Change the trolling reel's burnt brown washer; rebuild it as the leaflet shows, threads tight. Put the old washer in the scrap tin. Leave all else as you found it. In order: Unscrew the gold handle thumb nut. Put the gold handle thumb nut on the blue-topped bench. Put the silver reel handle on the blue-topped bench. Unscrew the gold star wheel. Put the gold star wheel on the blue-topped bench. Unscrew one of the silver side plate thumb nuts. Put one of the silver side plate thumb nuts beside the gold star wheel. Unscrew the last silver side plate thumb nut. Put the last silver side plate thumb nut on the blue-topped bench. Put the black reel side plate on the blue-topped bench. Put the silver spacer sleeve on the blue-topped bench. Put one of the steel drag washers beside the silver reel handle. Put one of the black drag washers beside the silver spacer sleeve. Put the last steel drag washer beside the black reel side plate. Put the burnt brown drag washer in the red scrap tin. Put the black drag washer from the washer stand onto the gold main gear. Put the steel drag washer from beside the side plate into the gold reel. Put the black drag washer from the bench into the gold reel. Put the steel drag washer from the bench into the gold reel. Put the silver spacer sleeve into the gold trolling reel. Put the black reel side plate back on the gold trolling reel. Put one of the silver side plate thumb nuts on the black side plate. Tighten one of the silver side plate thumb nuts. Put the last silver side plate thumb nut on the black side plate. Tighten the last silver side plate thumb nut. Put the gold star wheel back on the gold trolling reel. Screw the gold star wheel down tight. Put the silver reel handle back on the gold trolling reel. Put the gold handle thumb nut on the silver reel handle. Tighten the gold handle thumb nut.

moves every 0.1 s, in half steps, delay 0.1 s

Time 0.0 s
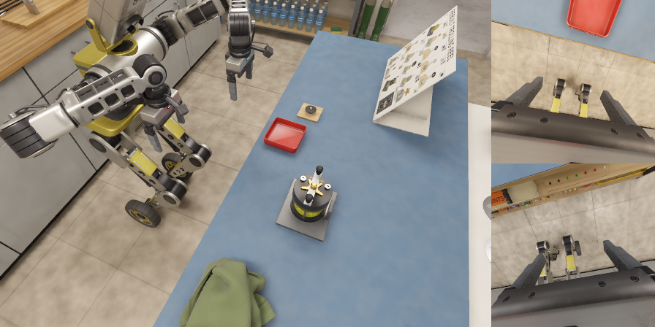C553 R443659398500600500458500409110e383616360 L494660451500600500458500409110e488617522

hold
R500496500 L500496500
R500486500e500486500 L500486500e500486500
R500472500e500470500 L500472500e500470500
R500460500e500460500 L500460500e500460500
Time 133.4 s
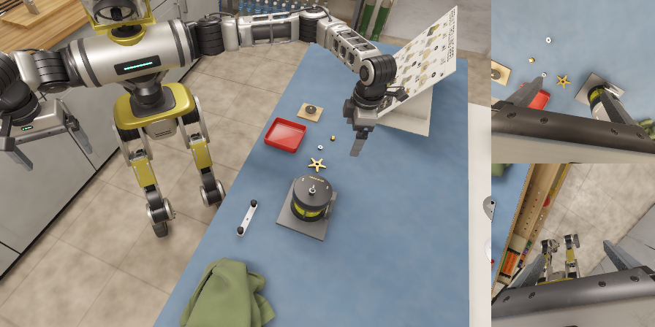C553 R398625351500600500407500464110e329582367 L567656384501600500481500402110e547610452

L427500423500520500500
L429500423500520500500e486488434
L429500423500520500500e480484430
L440500434498518500500
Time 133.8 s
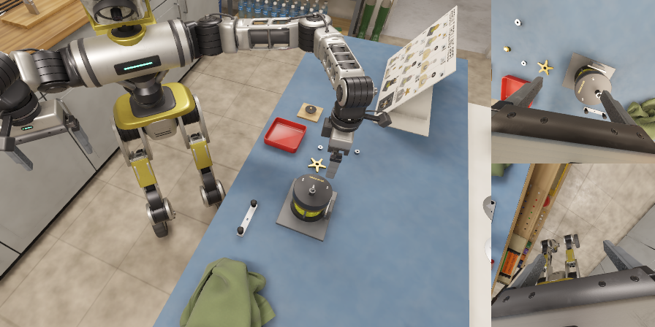C553 R398625351500600500407500464110e329582367 L550656367500600500466500406110e544607437

L458500454498512500500
L476500476500506502500
L491500491
L498500498
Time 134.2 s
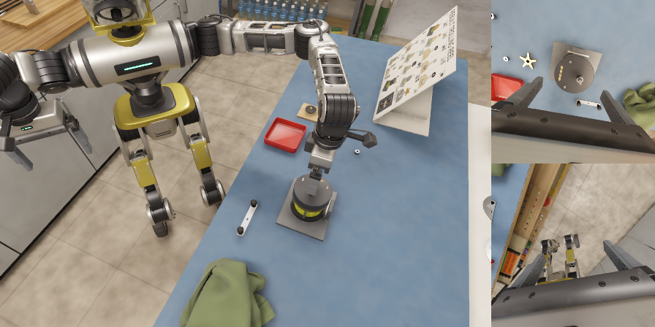C553 R398625351500600500407500464110e329582367 L542656359500600500459500409110e542607430

hold
hold
hold
L500524500
L500546500
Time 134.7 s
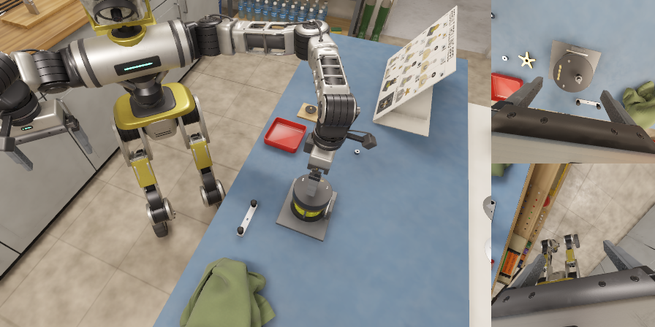C553 R398625351500600500407500464110e329582367 L542656358500600500459500409110e542607430

L502556500
L502558500
L500556500
L500550500
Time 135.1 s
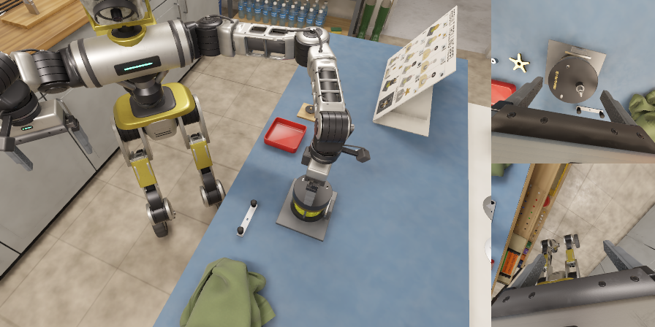C553 R398625351500600500407500464110e329582367 L542670358500600500459500409110e542613430

L500536500e500506500
L500522500
L500510500
L500504500
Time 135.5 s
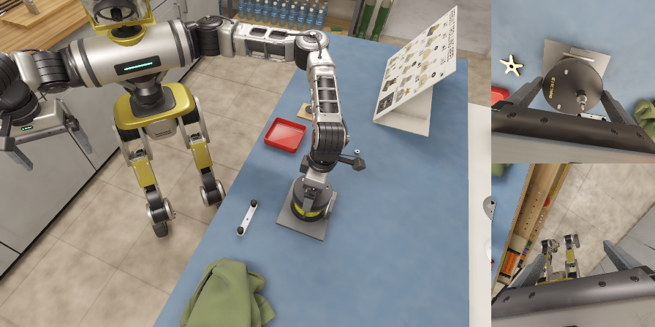C553 R398625351500600500407500464110e329582367 L542676358500600500459500409110e542614430

hold
L500498500500502500486
hold
hold
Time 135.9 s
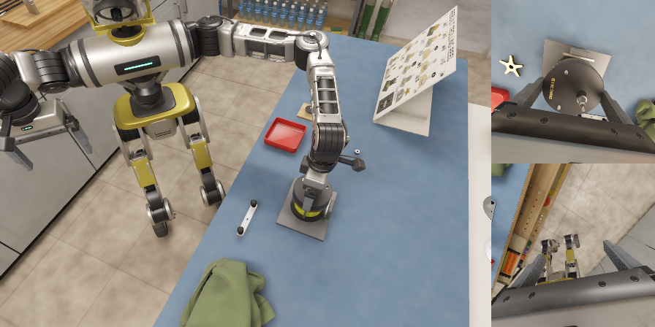C553 R398625351500600500407500464110e329582367 L542676358500600500458500409103e542614430

hold
hold
L500500500500500500504
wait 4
L500484500
L500470500
L500462500
L500462500
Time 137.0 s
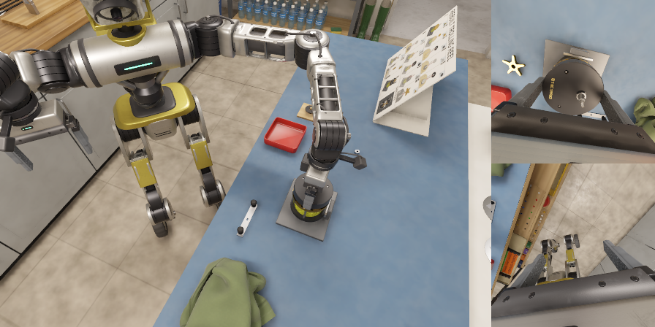C553 R398625351500600500407500464110e329582367 L542673358500600500458500409103e542613430

L500462500
L498462500
L500462500
L500462500
